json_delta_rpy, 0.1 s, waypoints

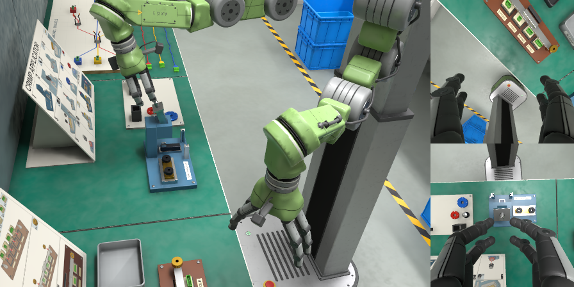R 558 -51 1020, -30 1 -95, 5 100 0, 26, tips 19 -21 147, 18 21 147, -18 21 147, -18 -21 146. L 386 462 997, 0 0 -100, 65 -76 0, 126, tips 18 74 147, 18 -74 147, -18 -74 147, -18 74 147. Base. Camera 682 970 1681, -24 -74 -62, -96 26 7

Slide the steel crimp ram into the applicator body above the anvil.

{"right": {"position": {"x": -8.6, "y": 0.1, "z": -25.2}, "rotation": {"roll": 0.0, "pitch": 0.0, "yaw": 0.9}, "index": {"index_x": 0.0, "index_y": 0.6, "index_z": 0.1}, "middle": {"middle_x": 0.0, "middle_y": 0.1, "middle_z": 0.1}, "ring": {"ring_x": 0.0, "ring_y": 0.1, "ring_z": 0.1}}, "left": {"position": {"x": 0.3, "y": -0.5, "z": 0.0}}, "base": {"forward": 0.2, "left": 0.2, "turn_left": 0.0}}
